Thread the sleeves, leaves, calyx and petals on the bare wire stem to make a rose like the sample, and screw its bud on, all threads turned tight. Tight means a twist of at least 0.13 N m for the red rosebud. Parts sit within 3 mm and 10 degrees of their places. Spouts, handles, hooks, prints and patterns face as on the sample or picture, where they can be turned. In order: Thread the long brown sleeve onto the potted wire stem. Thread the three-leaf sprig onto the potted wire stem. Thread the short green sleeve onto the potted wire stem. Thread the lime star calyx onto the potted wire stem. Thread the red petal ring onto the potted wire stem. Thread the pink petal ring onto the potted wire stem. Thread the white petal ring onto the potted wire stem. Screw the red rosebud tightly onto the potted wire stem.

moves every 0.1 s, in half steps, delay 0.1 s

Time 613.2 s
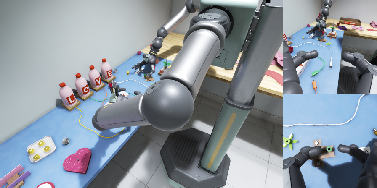C541 R498669504457578454423495564029t500475629i523600631m500523631r477602629e586571566 L480624403539514591592500461047t500533629i523404635m500469631r477397629e511556309

R504516499t500502500m500499500
R504512499t500501499m500497499r500499501
R502506501t500501500i500503497m500499500r500499500
Rm500499500
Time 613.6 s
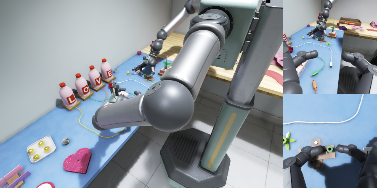C541 R498673504457578454423495564025t500477629i523599632m500520631r477603629e585573566 L480624403539514591592501461047t500533629i523404635m500469631r477397629e511556309

Rt500501500i500504496r500501499
Ri500504496
Ri500504497m500498500
Rt500505500m500495500
hold
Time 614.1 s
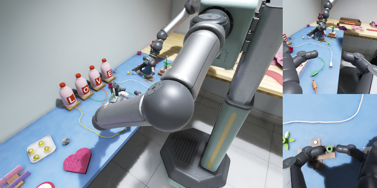C541 R498673504457578454423495564023t500478629i523599632m500519631r477603629e585573566 L480624403539514591592501461047t500533629i523404635m500469631r477397629e511556309

Rm500495500
Rt500504500m500495500
Rt500503500
Rt500504500
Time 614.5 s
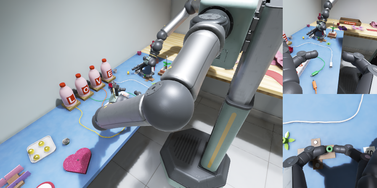C541 R498673504457578454423495564013t500483629i523602629m500513631r477603629e585573566 L480624403539514591592501461047t500533629i523404635m500469631r477397629e511556309

Rt500501500
Rt500501498i500499501m500496497r500498502
Rt500503497i500495504m500491495r500495504
Rt500505496i500494505m500489493r500494505
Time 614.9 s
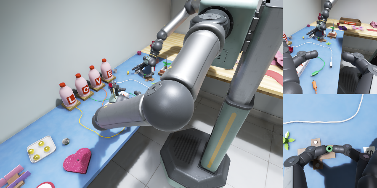C541 R498673504457578454423495564009t500484629i523602629m500512631r477602629e585573566 L480624403539514591592501461047t500533629i523404635m500469631r477397629e511556309

R502488500i500494505m500491495r500494505
R502476500t500506497i500494505m500490495r500494505
R502464501i500494505r500494505
R506456500500496498500i500493505r500493505
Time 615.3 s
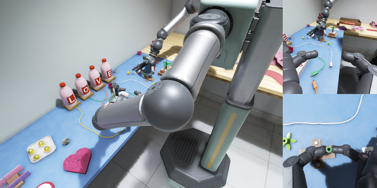C541 R498671504457578454423495564006t500485628i523596635m500509629r477596635e585572566 L480624403539514591592501461047t500533629i523404635m500469631r477397629e511556309

R517438504501490498500i500494504m500491496r500493504e509456512
R533422506501484498500t500505498m500492496r500493504e523444517
R547420507501480498500i500496502m500493496r500493504e533448516
R560424508499478496500t500504499i500496502m500494497r500493504e537448515
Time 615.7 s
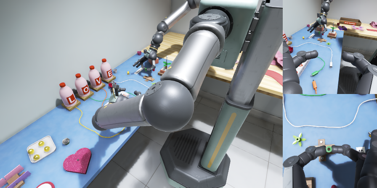C541 R501658505461578452419496559006t500485628i523589640m500509630r477587640e589563569 L480624403539514591592500461047t500533629i523404635m500469631r477397629e511556309

R566428510499476496500t500503499i500496502r500493503
R571434513499474496500i500495502m500495498
R577438512497474497500t500502499i500496502m500496498r500497501
R581448511497476497500r500501500
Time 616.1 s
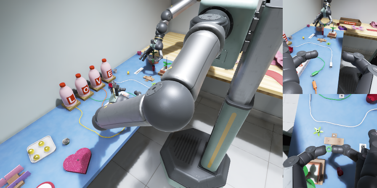C541 R515642506472579446410498544007t500485628i523584642m500509630r477579644e599553572 L480624403539514591592501461047t500533629i523404635m500469631r477397629e511556309

R582460512498478499500i500501500m500497498r500504498
R578472513496480499500i500503498r500506497
R562486509496486499500i500505497r500506497
R543496506498492499500m500496498r500505497
